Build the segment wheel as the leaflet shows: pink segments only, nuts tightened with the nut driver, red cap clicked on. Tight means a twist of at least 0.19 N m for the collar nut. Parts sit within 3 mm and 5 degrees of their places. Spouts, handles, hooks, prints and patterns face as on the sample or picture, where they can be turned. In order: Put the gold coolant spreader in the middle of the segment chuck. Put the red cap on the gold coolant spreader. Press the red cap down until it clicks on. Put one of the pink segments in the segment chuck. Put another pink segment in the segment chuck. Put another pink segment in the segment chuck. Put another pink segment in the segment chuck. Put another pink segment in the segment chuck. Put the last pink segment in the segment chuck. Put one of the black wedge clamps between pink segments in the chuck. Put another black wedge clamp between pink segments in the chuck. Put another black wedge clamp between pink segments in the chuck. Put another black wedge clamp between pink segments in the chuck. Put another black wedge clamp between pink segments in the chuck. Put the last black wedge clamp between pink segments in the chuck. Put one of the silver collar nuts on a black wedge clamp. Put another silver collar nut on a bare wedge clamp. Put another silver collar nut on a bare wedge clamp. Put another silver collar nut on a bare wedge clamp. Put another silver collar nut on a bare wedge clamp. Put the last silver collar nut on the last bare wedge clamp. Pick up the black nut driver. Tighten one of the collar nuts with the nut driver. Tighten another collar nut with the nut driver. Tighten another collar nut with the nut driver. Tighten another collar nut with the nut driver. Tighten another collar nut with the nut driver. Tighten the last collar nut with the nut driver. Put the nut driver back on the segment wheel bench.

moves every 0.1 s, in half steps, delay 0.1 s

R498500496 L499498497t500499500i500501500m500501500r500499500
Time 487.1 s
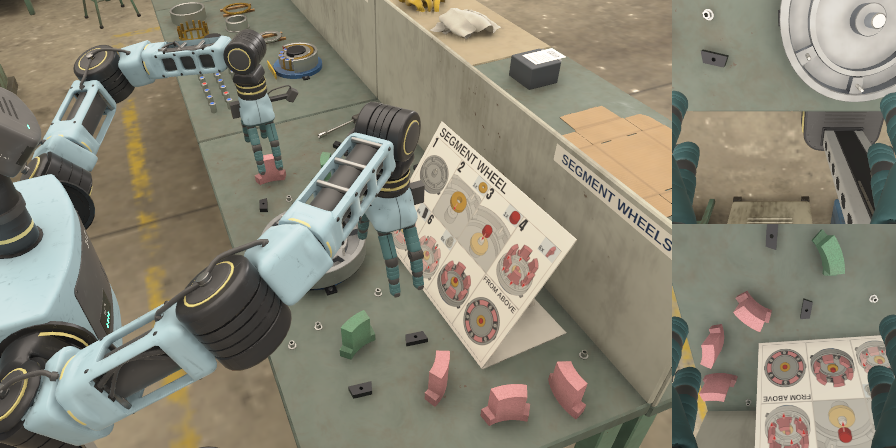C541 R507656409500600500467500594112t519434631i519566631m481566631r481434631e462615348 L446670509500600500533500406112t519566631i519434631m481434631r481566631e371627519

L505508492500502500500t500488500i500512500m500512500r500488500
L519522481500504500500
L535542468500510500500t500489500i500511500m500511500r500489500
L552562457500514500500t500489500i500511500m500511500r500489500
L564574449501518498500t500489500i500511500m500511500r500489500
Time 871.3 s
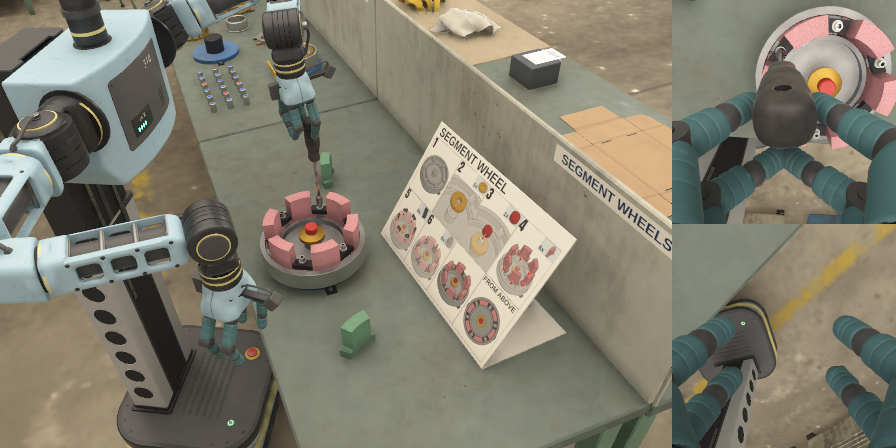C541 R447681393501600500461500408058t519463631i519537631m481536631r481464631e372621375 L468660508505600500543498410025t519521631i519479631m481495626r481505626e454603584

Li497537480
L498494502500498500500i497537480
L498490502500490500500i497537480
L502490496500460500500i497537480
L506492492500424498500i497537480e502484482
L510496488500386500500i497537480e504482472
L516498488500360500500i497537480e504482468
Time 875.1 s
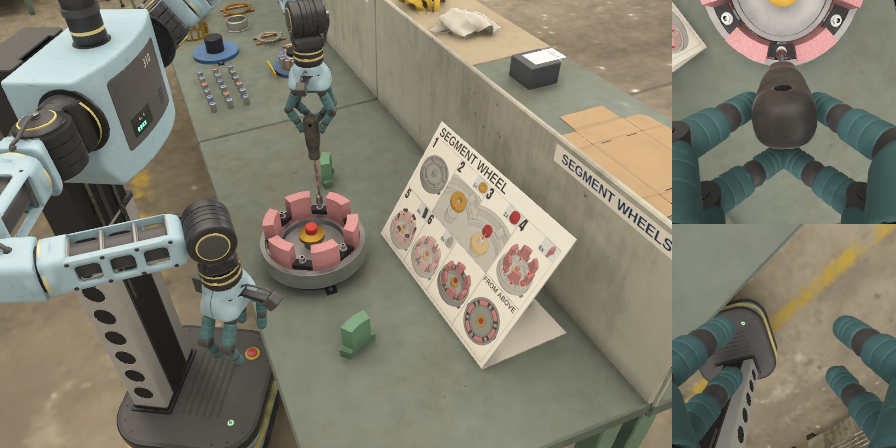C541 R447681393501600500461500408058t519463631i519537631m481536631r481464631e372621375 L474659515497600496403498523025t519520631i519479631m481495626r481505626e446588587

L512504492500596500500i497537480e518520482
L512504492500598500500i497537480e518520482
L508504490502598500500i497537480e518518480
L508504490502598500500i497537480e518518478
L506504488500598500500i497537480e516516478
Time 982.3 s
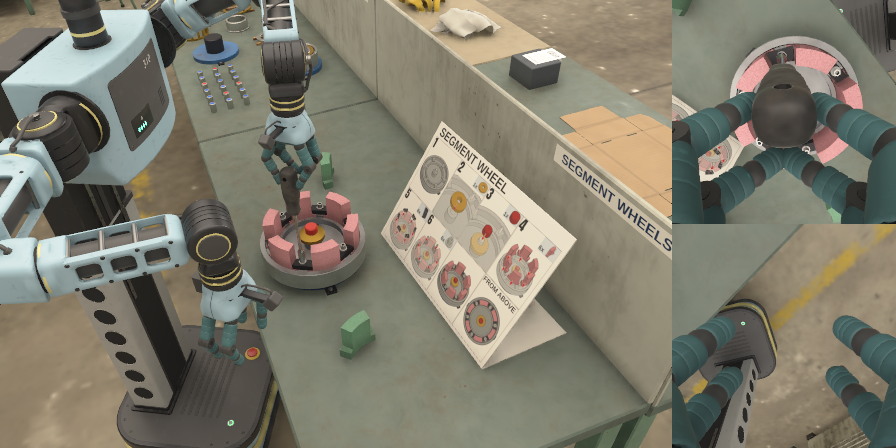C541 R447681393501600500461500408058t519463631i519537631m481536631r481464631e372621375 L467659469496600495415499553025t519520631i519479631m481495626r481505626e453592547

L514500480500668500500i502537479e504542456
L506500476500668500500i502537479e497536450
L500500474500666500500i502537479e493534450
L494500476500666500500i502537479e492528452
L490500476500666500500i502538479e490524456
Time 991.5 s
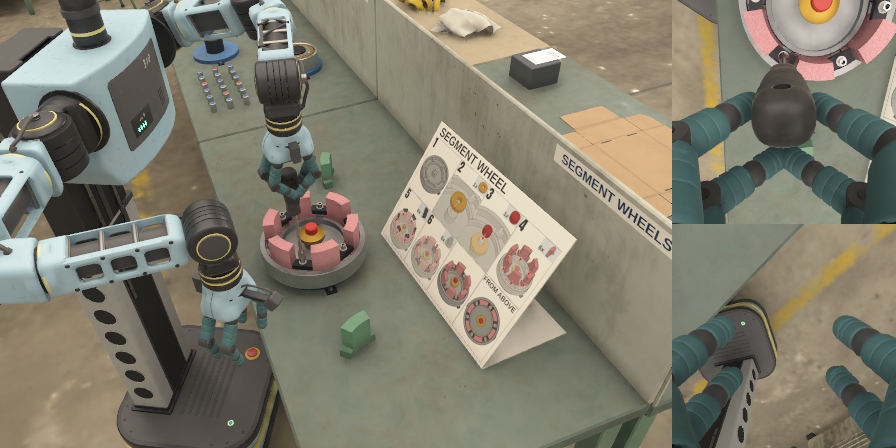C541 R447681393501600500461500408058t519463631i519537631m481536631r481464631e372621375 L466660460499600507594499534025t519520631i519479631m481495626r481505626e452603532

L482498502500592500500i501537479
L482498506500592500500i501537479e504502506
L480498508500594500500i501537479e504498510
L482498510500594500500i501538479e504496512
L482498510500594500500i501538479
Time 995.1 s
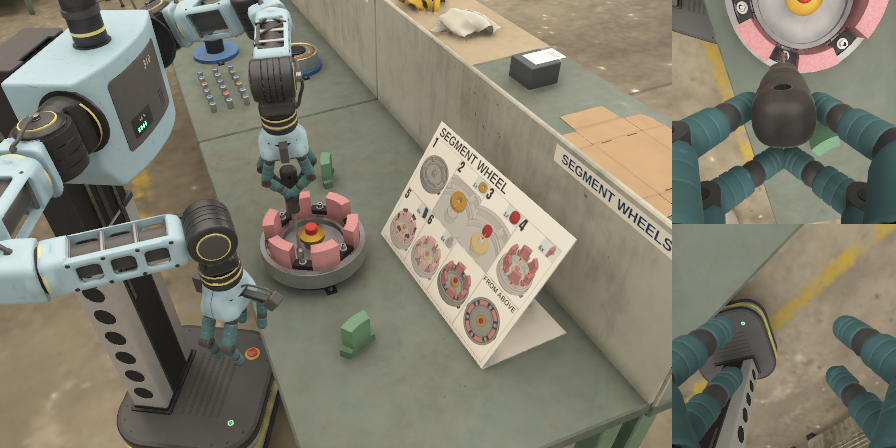C541 R447681393501600500461500408058t519463631i519537631m481536631r481464631e372621375 L466659460499600507597499523025t519520631i519479631m481495626r481505626e452603532

L514496516498378500500i502537479e504492514
L508498512498424500500i502537479
L502498508500464500500i502537479
Li502537479
Li502537479
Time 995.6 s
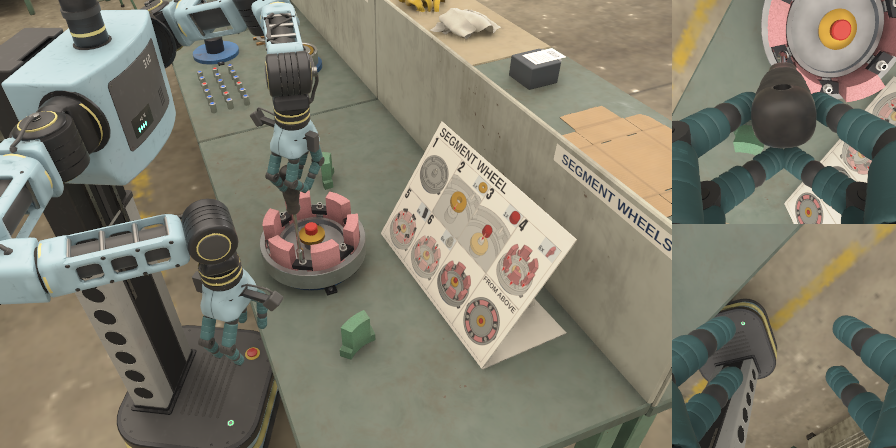C541 R447681393501600500461500408058t519463631i519537631m481536631r481464631e372621375 L469659462495600505557499583025t519520631i519479631m481495626r481505626e453602535

Li502537479
Li502537479
L500498502500502500500i502537479
L502500500500506500500i502537479
L500502498500516500500i502537479
L496506498500528500500i502537479
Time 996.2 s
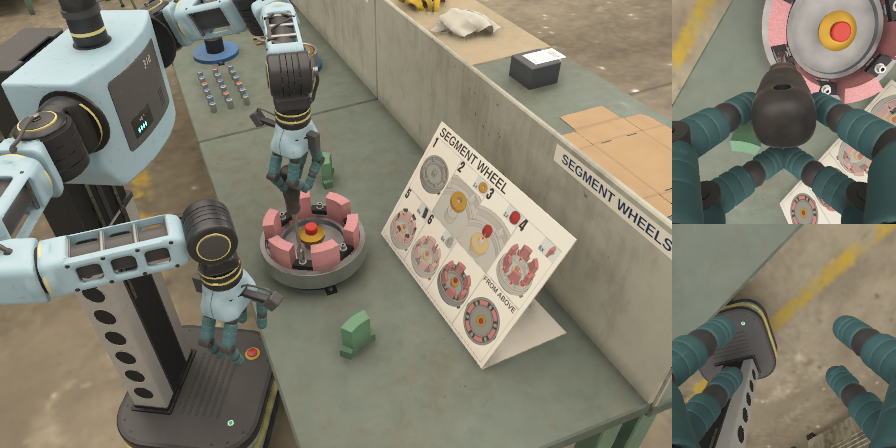C541 R447681393501600500461500408058t519463631i519537631m481536631r481464631e372621375 L469659462495600505556499583025t519520631i519479631m481495626r481505626e452602534

L492506496500548500500i502537479
L488504496500568500500i502537479
L486502494500584500500i502538479
L484500494500592500500i502538479e496506490
L482500496500596500500i502538479e496500492
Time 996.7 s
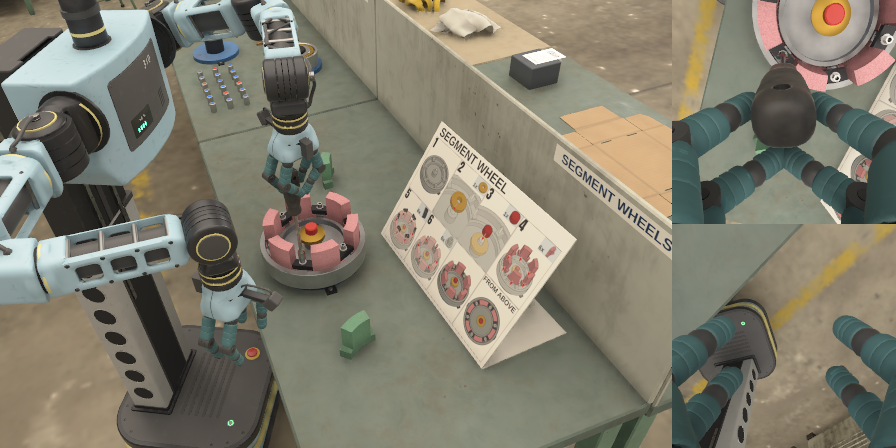C541 R447681393501600500461500408058t519463631i519537631m481536631r481464631e372621375 L468660461497600506580499560025t519520631i519479631m481495626r481505626e452604532

L480500498500598500500i502538479e498500496
L502498504500480500500i502538479
L508498506i502538479
Li503538479
Li503538479
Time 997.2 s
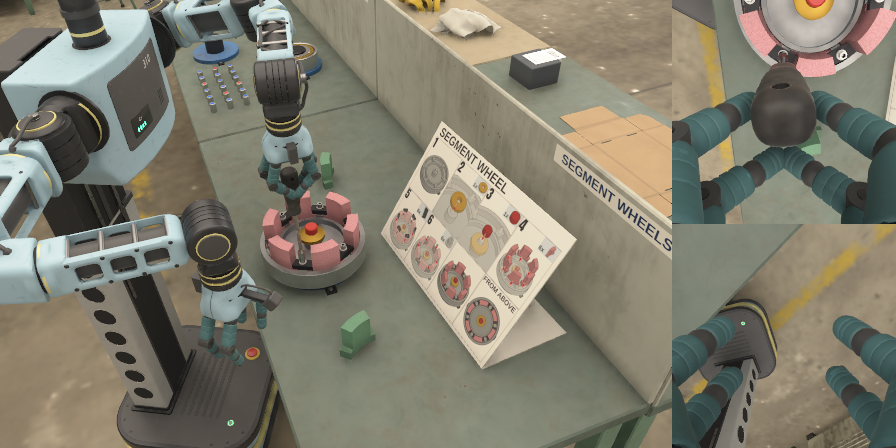C541 R447681393501600500461500408058t519463631i519537631m481536631r481464631e372621375 L467660460498600507592499538025t519520631i519479631m481495626r481505626e452604532

Li503538479
Li503538479
L496498504500496500500i503538479
L500498504500488500500i503538479
L500496504500484500500i503538479
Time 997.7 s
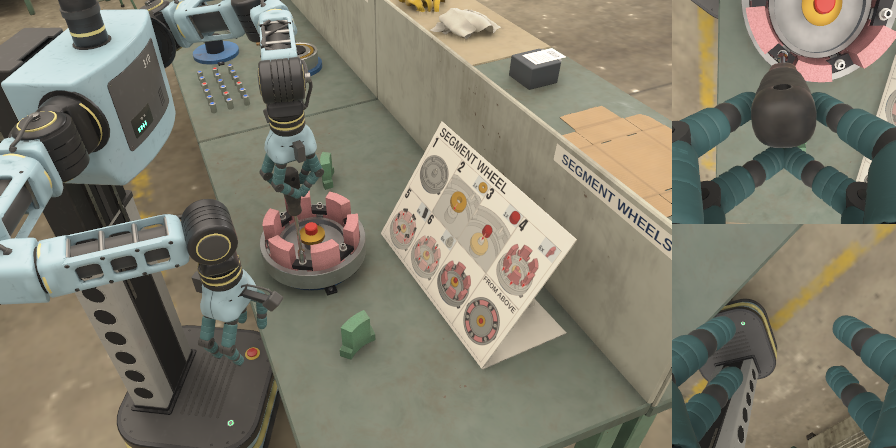C541 R447681393501600500461500408058t519463631i519537631m481536631r481464631e372621375 L467660460497600507588499547025t519520631i519479631m481495626r481505626e452604532

L500490504500486500500i503538479
L500478504500490500500i503537479
L500460502500492500500i503537479
L502448502500484500500i503538479
L502442502500468500500i503538479
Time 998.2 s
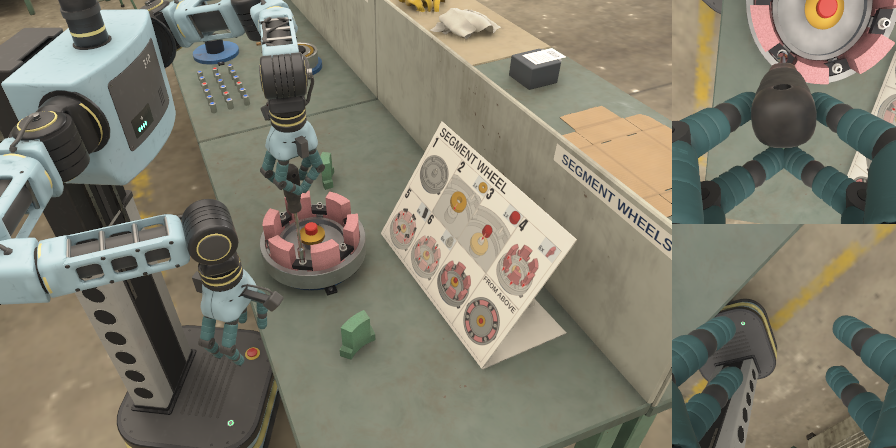C541 R447681393501600500461500408058t519463631i519537631m481536631r481464631e372621375 L468657461497600507584499554025t519520631i519479631m481495626r481505626e452604532

L496442506500448500500i503538479e488470498
L480446512500424500500i503538479
L460454522500402498500i503538479
L438470531500380500500i503538479e505460550
L426486537500364500500i503537479
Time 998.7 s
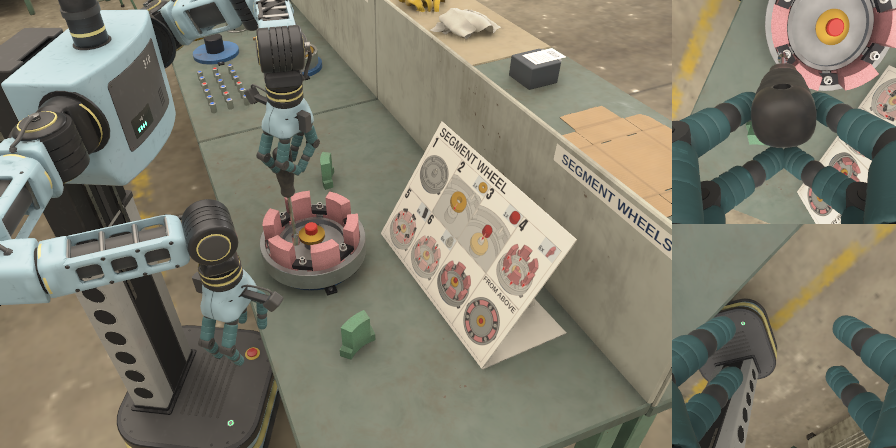C541 R447681393501600500461500408058t519463631i519537631m481536631r481464631e372621375 L466647461495600505559499581025t519520631i519479631m481495626r481505626e451598533

L418500539500352500500i503537479
L416508539500346500500i503538479e499458560
L416514539500342502500i503538479e491452556
L416516537498340502500i503538479e483446550
L418518537498340502500i503538479e474442540
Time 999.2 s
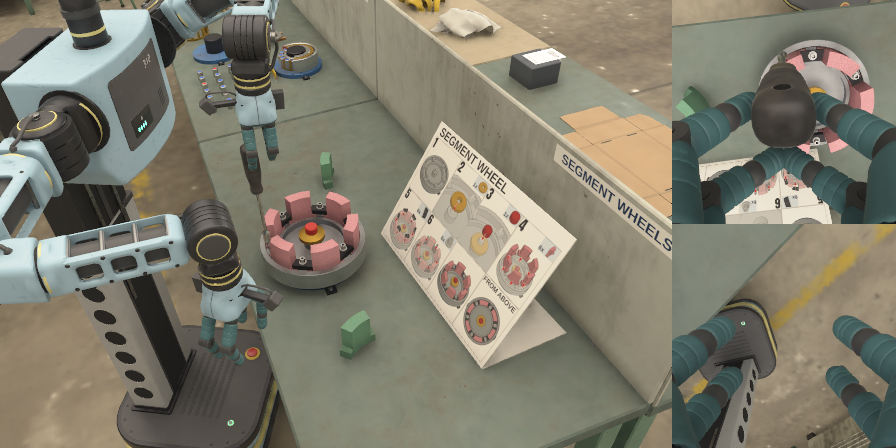C541 R447681393501600500461500408058t519463631i519537631m481536631r481464631e372621375 L452646468495600499467499594025t519520631i519479631m481495626r481505626e451589545

L418520535498340502500i503537479e464438532
L418520535498340502500i503537479e454432522
L422522537500342502500i503537479e446430515
L434522541500344502500i503538479e440430511
L458520542500350502500i503538479e440438509
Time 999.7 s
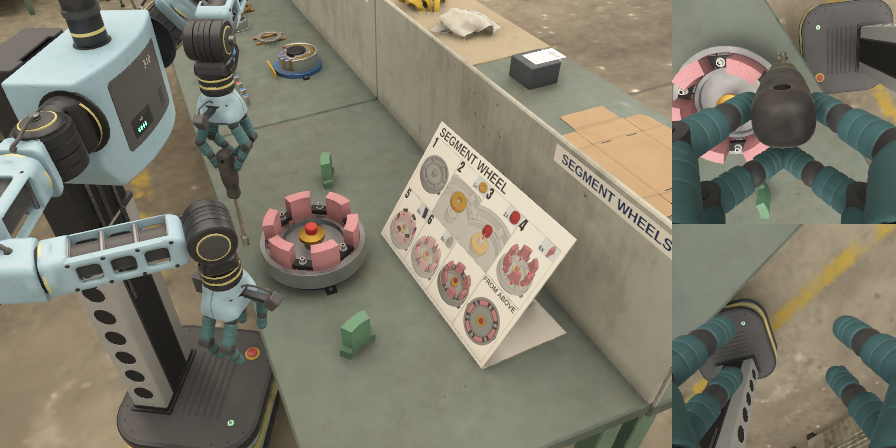C541 R447681393501600500461500408058t519463631i519537631m481536631r481464631e372621375 L436650474499600494401500516025t519520631i519479631m481495626r481505626e444577552

L498516538500362502500i503538479e450452509
L532512532500378500500i503538479
L552510523500396500500i503538479
L556508517500414500500i503537479
L548506514500434500500i503537479
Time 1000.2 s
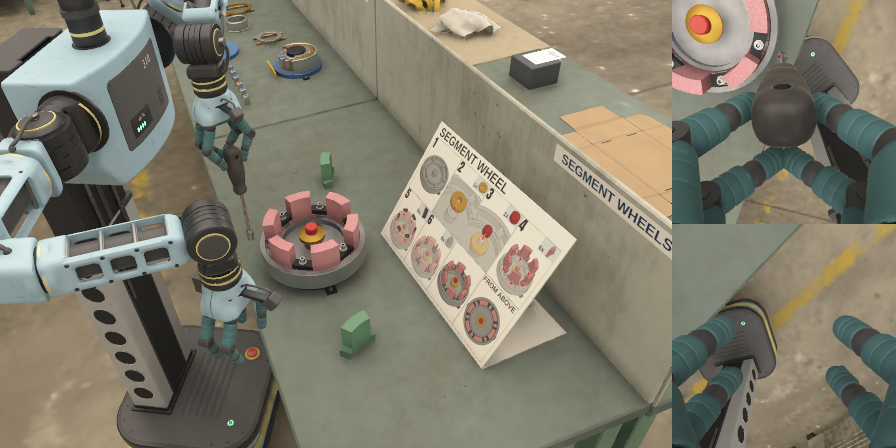C541 R447681393501600500461500408058t519463631i519537631m481536631r481464631e372621375 L436654480504600495426499432025t519520631i519479631m481495626r481505626e434567553

L536504512500452498500i503538479
L522500508500472498500i503538479
L510500506i503538479
Li503538479
Li503537479
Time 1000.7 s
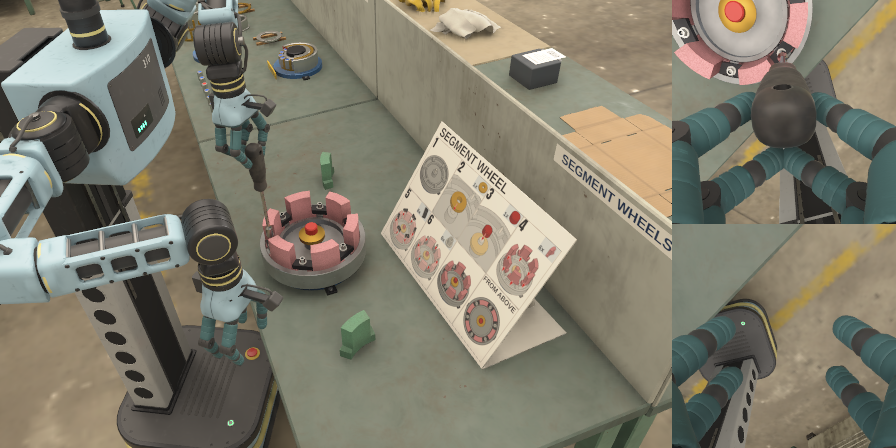C541 R447681393501600500461500408058t519463631i519537631m481536631r481464631e372621375 L443655482505600497452499412025t519520631i519479631m481495626r481505626e433567553

Li503537479
Li503538479
L498504502i503538479
L498518504500504500500i503538479
L498528506500512500500i503538479
L500528506500524500500i503538479
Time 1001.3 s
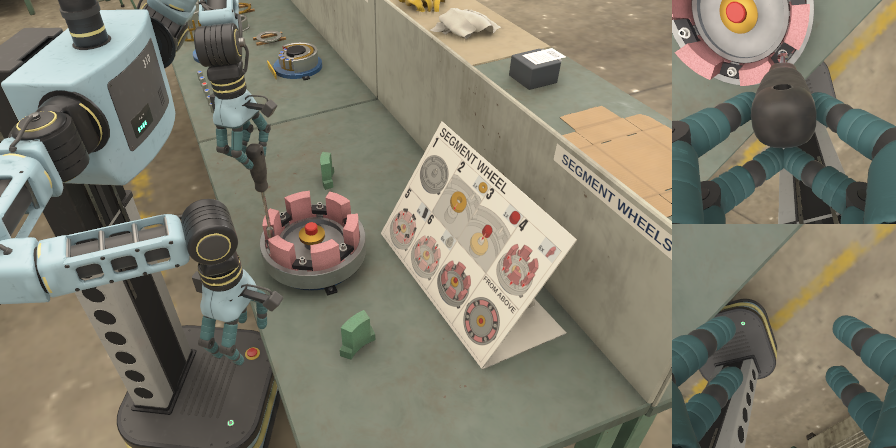C541 R447681393501600500461500408058t519463631i519537631m481536631r481464631e372621375 L443656482505600497452500412025t519520631i519479631m481495626r481505626e434567552

L502520508498540500500i503537479e518514506
L506510512498560500500i503537479
L508504514498578500500i503538479
L510504514500590498500i503538479
L512504512500594500500i503538479e538536526
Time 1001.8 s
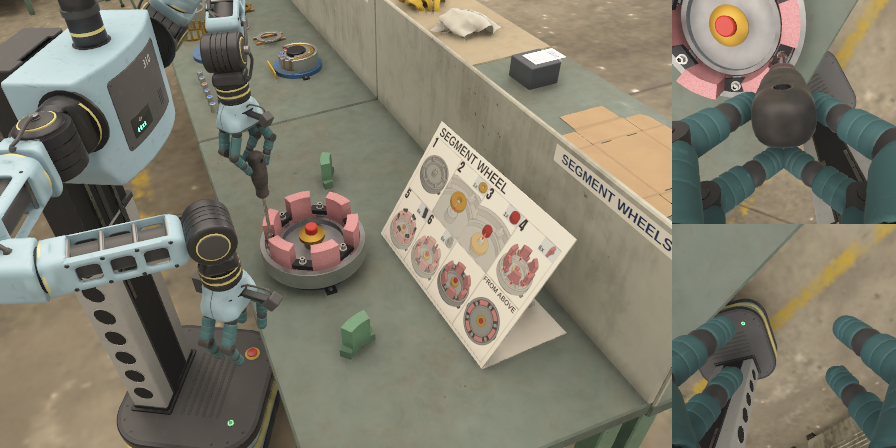C541 R447681393501600500461500408058t519463631i519537631m481536631r481464631e372621375 L444659483504600495429499430025t519520631i519479631m481495626r481505626e438570555

L514504510500596500500i503538479
L514502508500598500500i503538479
L514502506500598500500i503538479m500519488
L514502504502598500500i503538479
L516502502502598500500i503538479e530540506
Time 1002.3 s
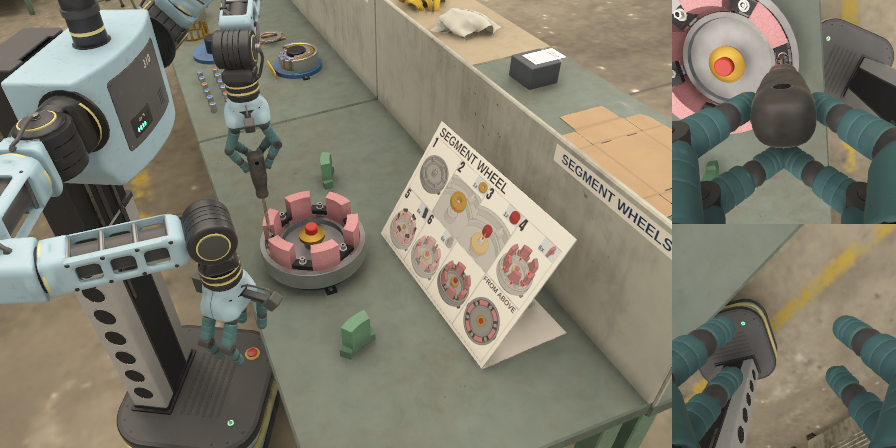C541 R447681393501600500461500408058t519463631i519537631m481536631r481464631e372621375 L447659484500600493401499486025t519520631i519479631m481495626r481505626e445577560

L514502500500596500500i503538479e526538500
L514502498500596500500i503538479e524536498
L514502496500596500500i503538479e522536494
L512498494500598498500i503538479e520534490
L510498492500598498500i503538479e518534486
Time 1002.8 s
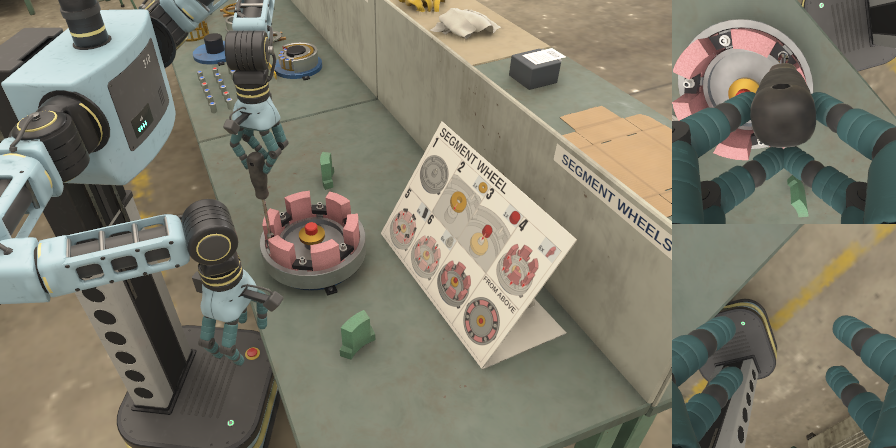C541 R447681393501600500461500408058t519463631i519537631m481536631r481464631e372621375 L450660484496600495413499549025t519520631i519479631m481495626r481505626e450585561

L496498502500496500500i503538479e500500498
L494498506500468500500i503538479
Li503538479
Li503538479
Li503538479
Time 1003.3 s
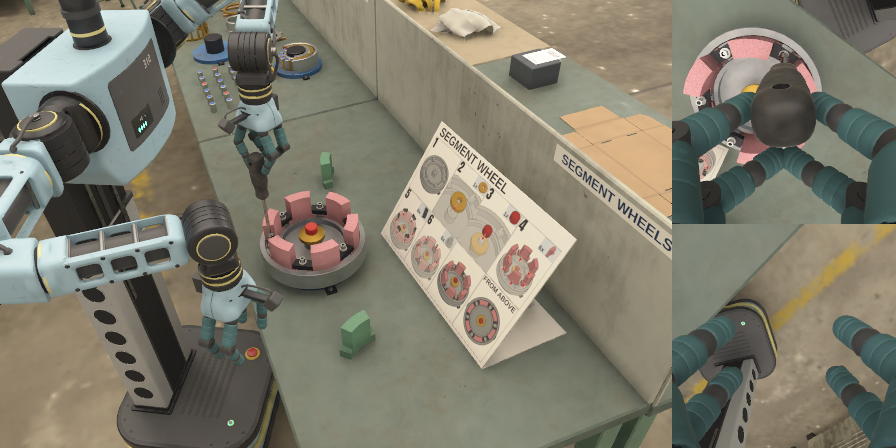C541 R447681393501600500461500408058t519463631i519537631m481536631r481464631e372621375 L451660483496600496420499560025t519520631i519479631m481495626r481505626e451586560

Li503538479
L498500502498496500500i503538479
L496498504498490500500i503538479
L496494504500488500500i503538479
L496486504i503538479
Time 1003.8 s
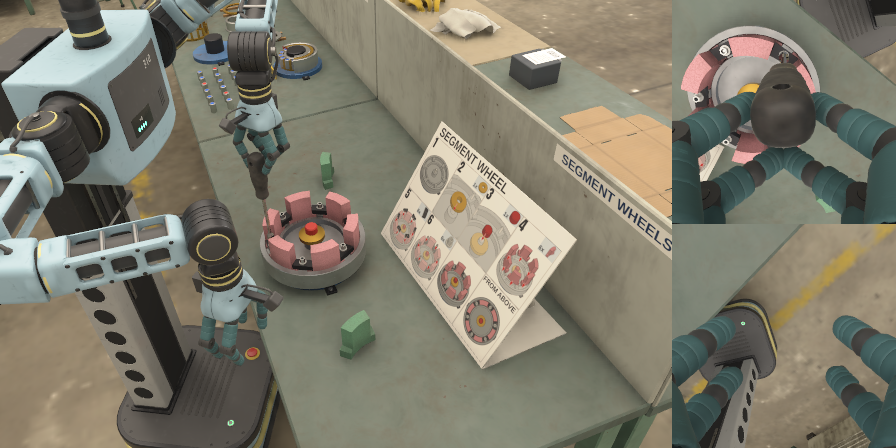C541 R447681393501600500461500408058t519463631i519537631m481536631r481464631e372621375 L450660484496600495418499557025t519520631i519479631m481495626r481505626e451586561

L498472502500492500500i503538479
L500458502500488500500i503538479
L506444502498472500500i503538479
L514436500500452500500i503538479e480470504
L530434496500428500500i503538479e476464496
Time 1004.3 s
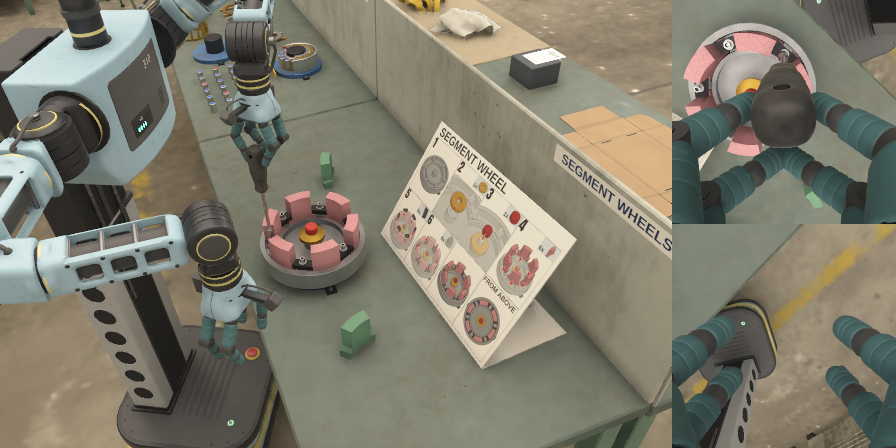C541 R447681393501600500461500408058t519463631i519537631m481536631r481464631e372621375 L451654484496600495413499550025t519520631i519479631m481495626r481505626e450584561

L548436490500406500500i503538479e474464486
L566448483498384500500i503538479e476468474
L584460479498366498500i503538479e478474462
L594476475498354498500i503538479e481482446
L600492473500348498500i503538479e483490434
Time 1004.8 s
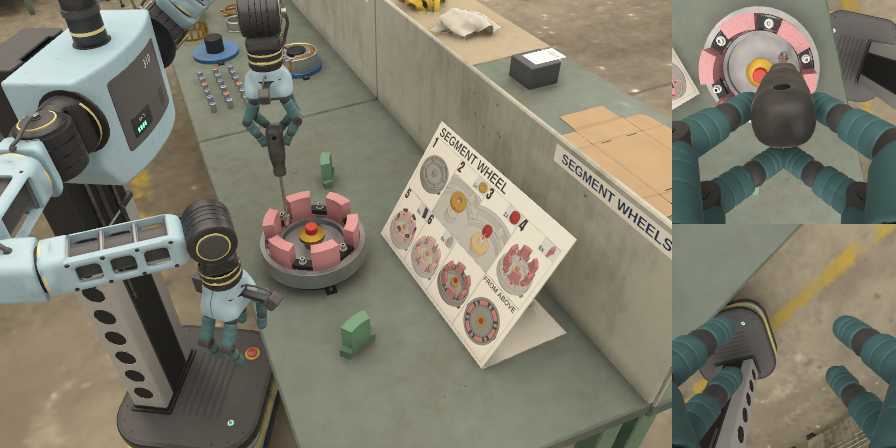C541 R447681393501600500461500408058t519463631i519537631m481536631r481464631e372621375 L461643481499600494401499489025t519520631i519479631m481495626r481505626e445577559

L594508471500352498500i503538479e495508428
L586524471500362496500i503538479e505526430
L566540471500380496500i503538479e509532436
L546552476500396496500i503538479e505530442
L522556482500416496500i503538479
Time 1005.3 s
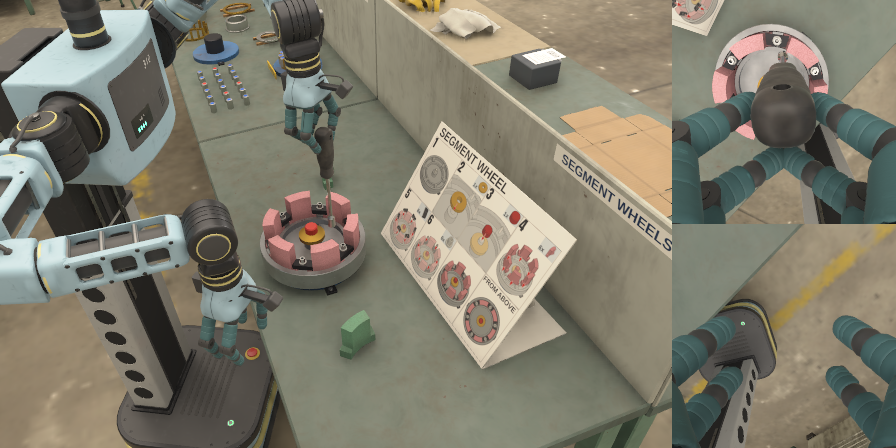C541 R447681393501600500461500408058t519463631i519537631m481536631r481464631e372621375 L479645475505600497452499412025t519520631i519479631m481495626r481505626e444579546

L504554488500436496500i503538479
L496540494498456496500i503538479
L496524500498476498500i503538479
Li503538479
Li503538479
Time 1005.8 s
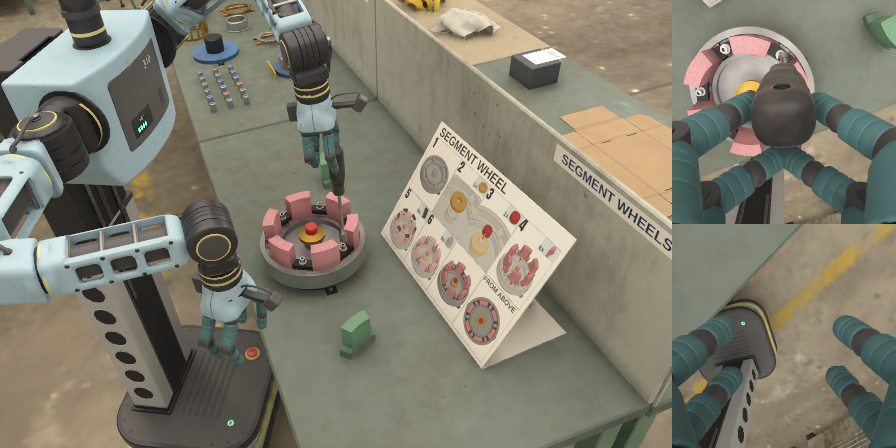C541 R447681393501600500461500408058t519463631i519537631m481536631r481464631e372621375 L481654472507600499494500400025t519520631i519479631m481495626r481505626e444582540

Li503538479
Li503538479
Li503538479
L496506506500502500500i503538479
L494516510500506500500i503538479
L496520514500516500500i503538479
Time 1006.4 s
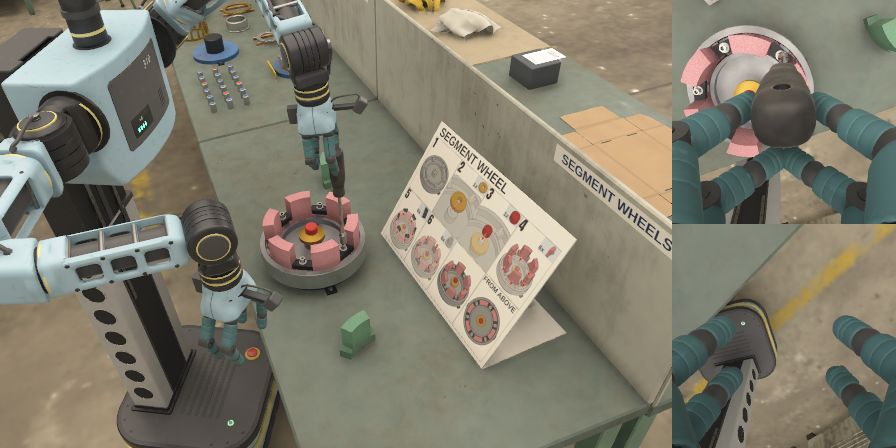C541 R447681393501600500461500408058t519463631i519537631m481536631r481464631e372621375 L481655472507600499494499400025t519520631i519479631m481495626r481505626e445582540

L498518514500530500500i503538479
L500512516500564500500i503538479e516512522
L504506520500604500500i503538479e522518534
L510502524500636500500i503538479e528528542
L516500524500654500500i503538479e532538542
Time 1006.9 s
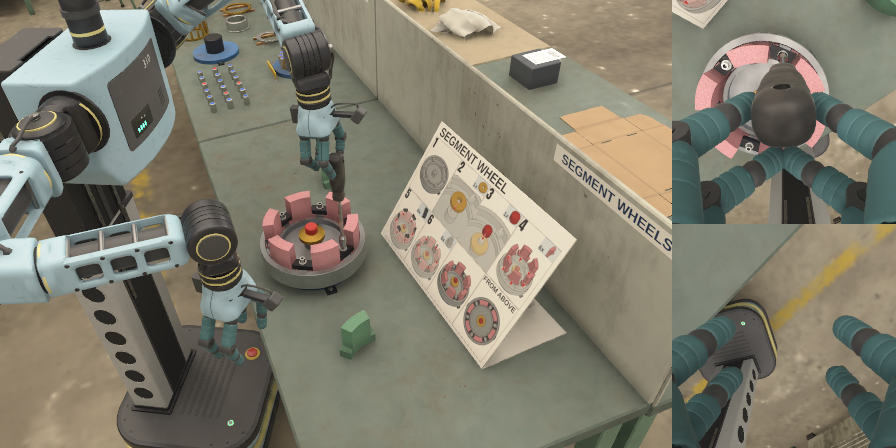C541 R447681393501600500461500408058t519463631i519537631m481536631r481464631e372621375 L482658475506600497458500409025t519520631i519479631m481495626r481505626e447583544

L520500520500662500500i503538479e534546534
L524500516500666500500i503538479e532550522
L526500508498666500500i503538479e528552508
L526500502498666500500i503538479e522552494
L524500496498666500500i503538479e516550480
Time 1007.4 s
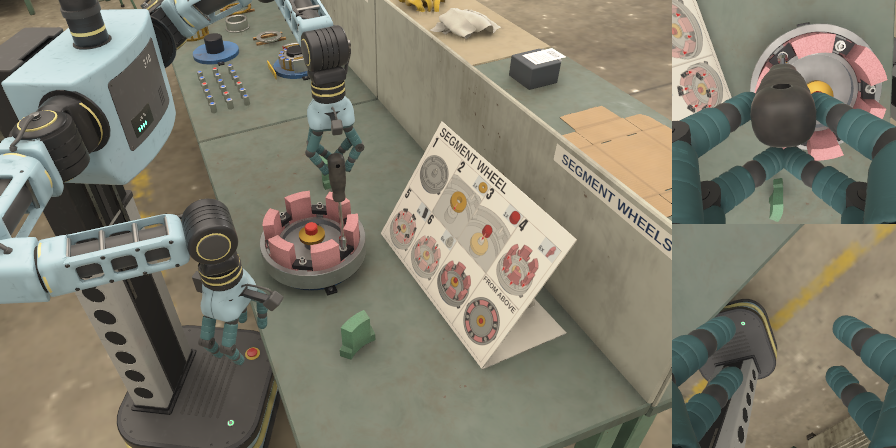C541 R447681393501600500461500408058t519463631i519537631m481536631r481464631e372621375 L486659477500600493400499495025t519520631i519479631m481495626r481505626e453591550

L524500492500666500500i503538479e510550466
L520500486500666500500i503538479e504546452
L516500482500666500500i503538479e497542444
L508500478500668500500i503538479e491536440
L502498476498668500500i503538479e489532438
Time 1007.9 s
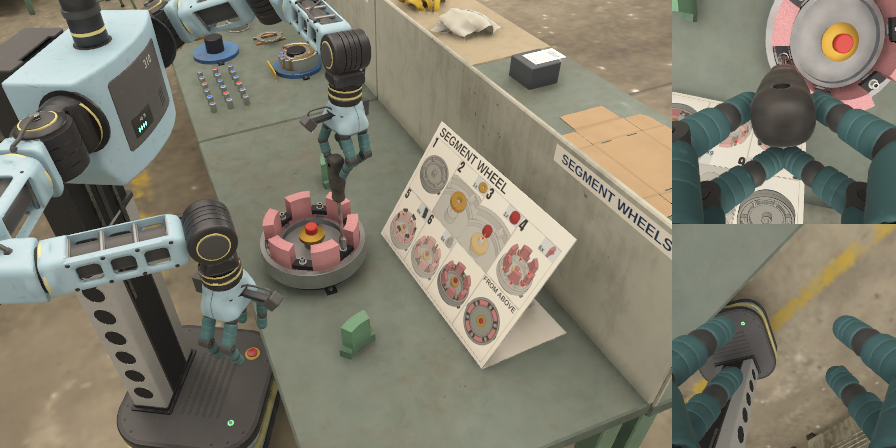C541 R447681393501600500461500408058t519463631i519537631m481536631r481464631e372621375 L490659475493600497452499588025t519520631i519479631m481495626r481505626e455600544

L496500474498668500500i503538479e485526440
L490500474498666500500i503538479e483520446
L484500478500666500500i503538479e484514456
L480498480500666498500i503538479e488508470
L476498486500666500500i503538479e494506484
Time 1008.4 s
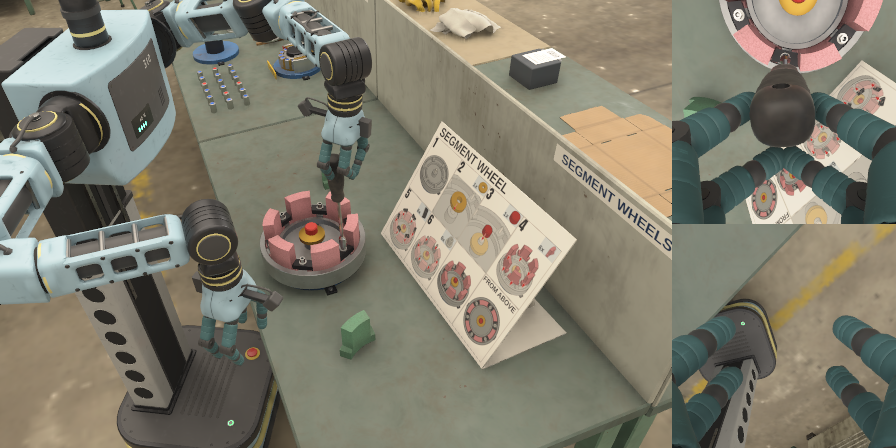C541 R447681393501600500461500408058t519463631i519537631m481536631r481464631e372621375 L490659470494600505558500582025t519520631i519479631m481495626r481505626e453605534

L472498490500666500500i503538479
L470500496500666500500i503538479e504496512
L468500502500666500500i503538479e508492524
L470498510500666502500i503538479e510490534
L472500516500666502500i503538479e514496542
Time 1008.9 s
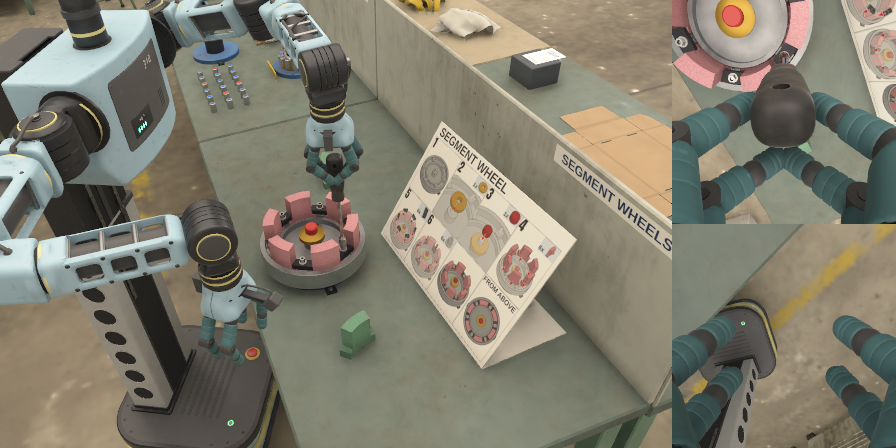C541 R447681393501600500461500408058t519463631i519537631m481536631r481464631e372621375 L485659468502600507599499484025t519520631i519479631m481495626r481505626e453604534

L478500518500644502500i503538479e514500538
L484498516500612500500i503538479e512504530
L488498514500584500500i503538479e508502524
L492498512500568500500i503538479e506502520
L492500512500560500500i503538479e508510518
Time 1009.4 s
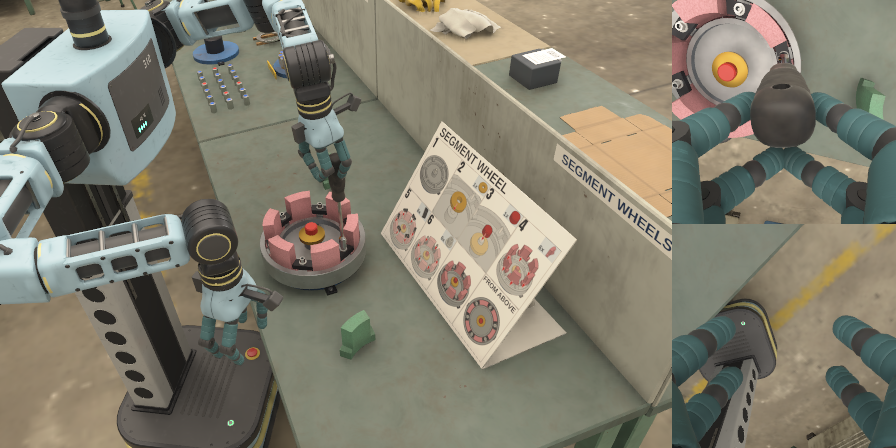C541 R447681393501600500461500408058t519463631i519537631m481536631r481464631e372621375 L482659470507600504554500416025t519520631i519479631m481495626r481505626e456604542

L492500510500550500500i503538479e516560514
L494498510500534500500i503538479e516576508
Li503538479
Li503538479
Li503538479
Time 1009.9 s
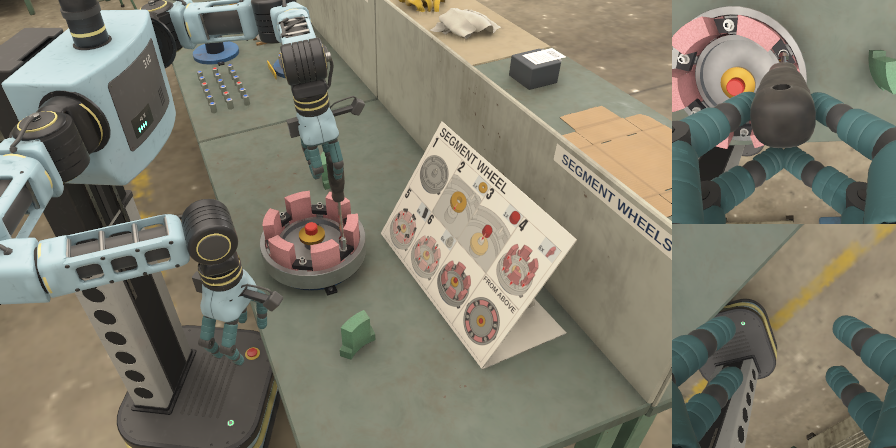C541 R447681393501600500461500408058t519463631i519537631m481536631r481464631e372621375 L481659471507600502529500404025t519520631i519479631m481495626r481505626e458612545

Lt500476490i503538479
Li503538479
L498498502500498500500i503538479
L500494502500496500500i503538479
L500492500500488500500i503538479m500518489
